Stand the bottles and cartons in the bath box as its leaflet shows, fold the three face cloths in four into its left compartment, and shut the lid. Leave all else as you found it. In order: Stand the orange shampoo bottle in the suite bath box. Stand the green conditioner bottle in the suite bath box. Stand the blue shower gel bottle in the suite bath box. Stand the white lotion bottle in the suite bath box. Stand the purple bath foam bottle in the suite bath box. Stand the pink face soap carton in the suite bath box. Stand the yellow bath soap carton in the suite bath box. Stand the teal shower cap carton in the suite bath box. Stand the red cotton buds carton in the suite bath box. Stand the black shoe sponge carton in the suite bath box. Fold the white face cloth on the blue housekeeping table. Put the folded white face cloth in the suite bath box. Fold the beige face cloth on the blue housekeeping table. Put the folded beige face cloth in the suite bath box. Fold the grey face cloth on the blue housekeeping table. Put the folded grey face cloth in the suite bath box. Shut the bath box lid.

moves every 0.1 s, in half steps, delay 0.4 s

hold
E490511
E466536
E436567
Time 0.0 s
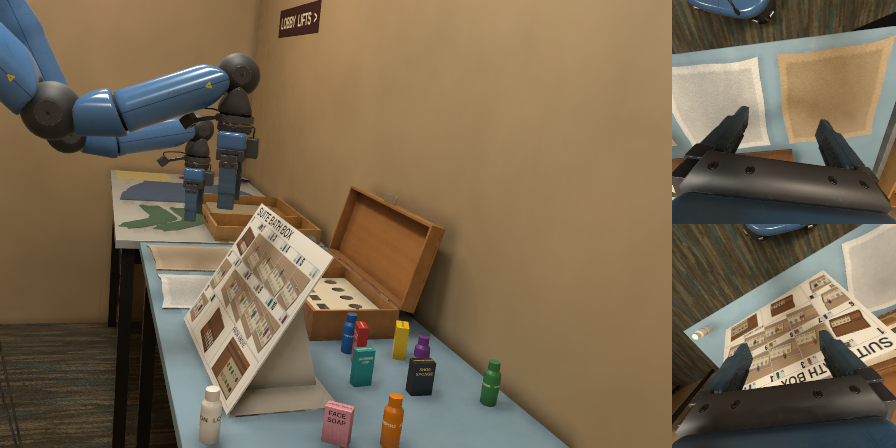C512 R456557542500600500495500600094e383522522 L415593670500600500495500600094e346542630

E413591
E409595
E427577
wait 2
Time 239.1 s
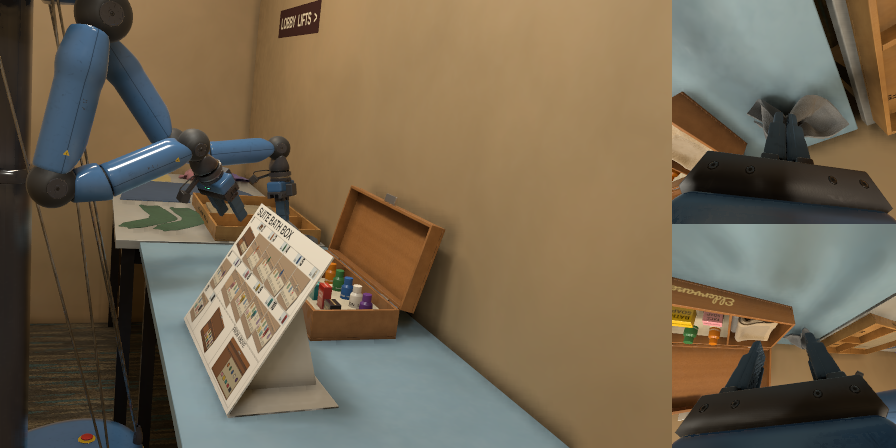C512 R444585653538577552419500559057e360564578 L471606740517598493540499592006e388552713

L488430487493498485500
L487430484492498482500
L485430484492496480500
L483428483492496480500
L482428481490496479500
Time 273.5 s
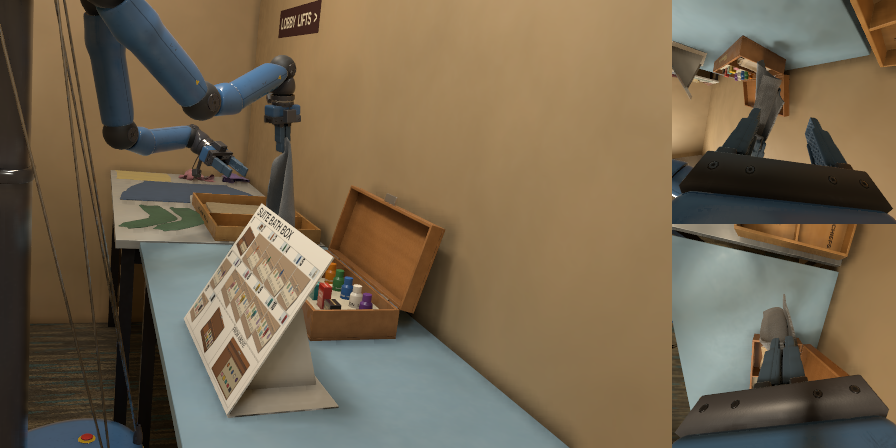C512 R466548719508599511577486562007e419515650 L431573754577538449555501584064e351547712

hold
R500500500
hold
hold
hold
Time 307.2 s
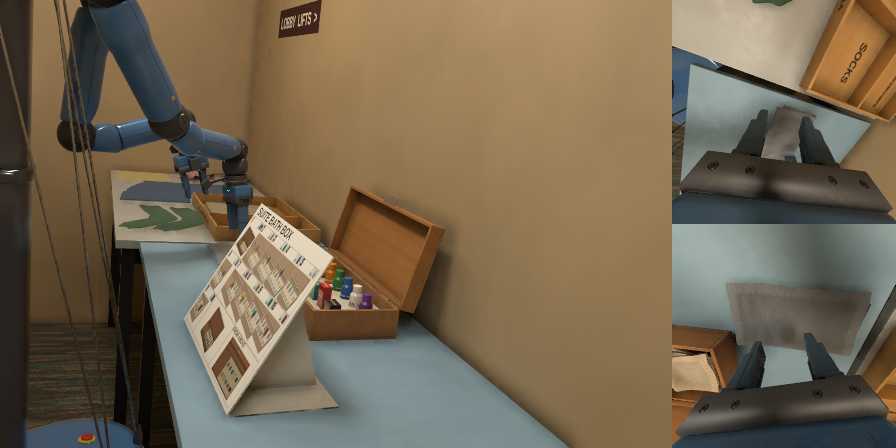C512 R440609712514599496445511582056e401529644 L402592744522597513582474551045e331548683

R500500506506510502500 L496496501
hold
L500498500
hold
hold
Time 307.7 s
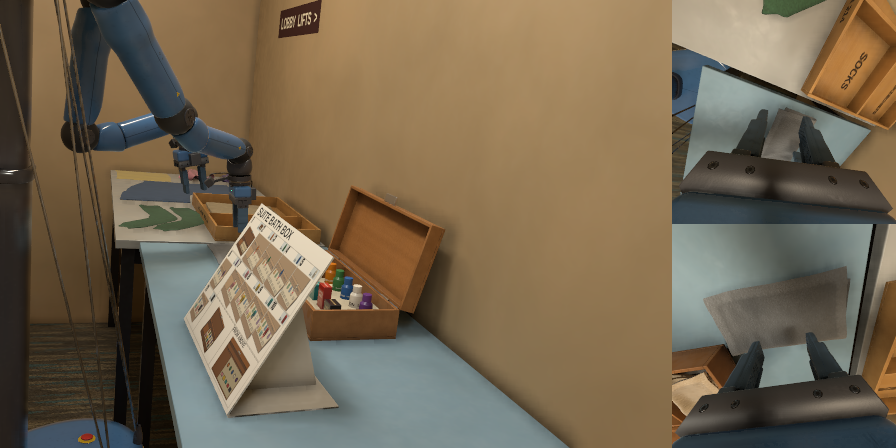C512 R441609718509600502467501594060e404526647 L400589745517598511581479554045e333549685

hold
R500502500 L500502500
R500514500e501508503 L500512500e500512500
R500528500e501526503 L500528500e500530500
R500542500e501538503 L500542500e500540500
R502548501500500500500e502536505 L500550500e498542499
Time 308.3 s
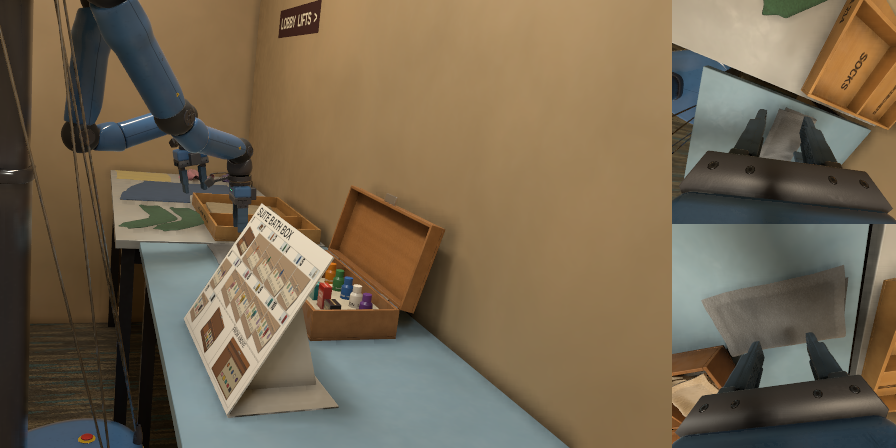C512 R441609718509600503467500595060e404526647 L400589745517598511581479554048e333549685

R502546501e502536505 L500548500e498540499
R500540500e500540500 L500540500e500540500
R498530499e498544495 L498528499e502540501
Re498532495 L498512499e502528501
R500500500
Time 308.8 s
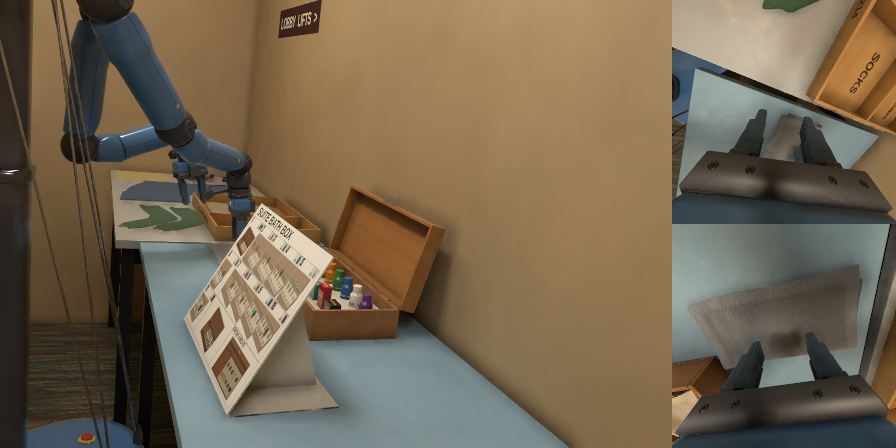C512 R441619718509600503467500595060e404533648 L400599745517598511581479554048e333556685

L501498498500498500500
hold
L500502500
hold
R498504499
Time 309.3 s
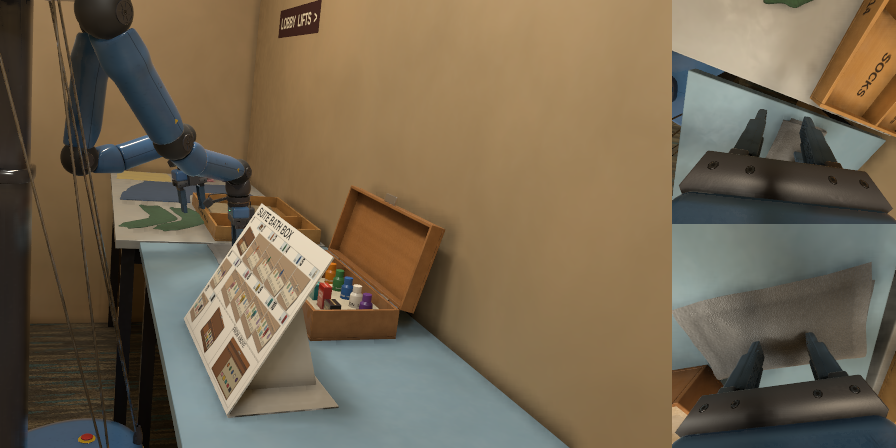C512 R441624718509600503467500595060e404541647 L400604745517598511581479554048e333564685

R494506500499500502500
R493510502499500504500
R495514502
R496514499
R498514499
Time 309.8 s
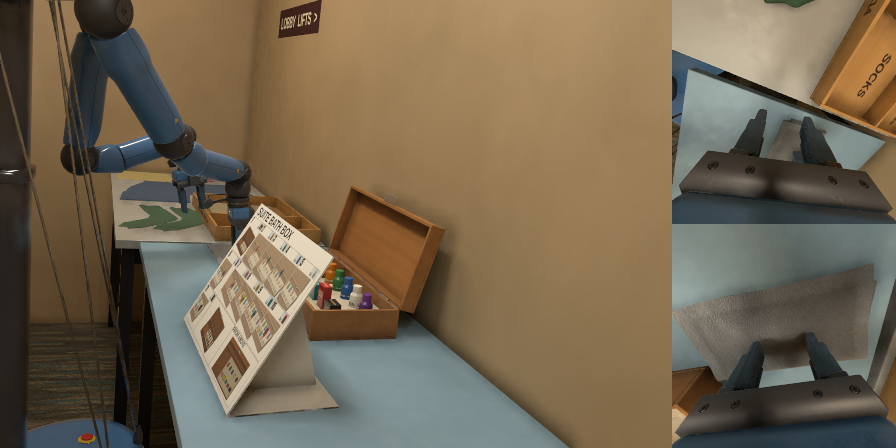C512 R441625718508600503467500595060e404541647 L400604745517598511581479555048e333564685

R500512500500498500500
R500508500
hold
hold
hold
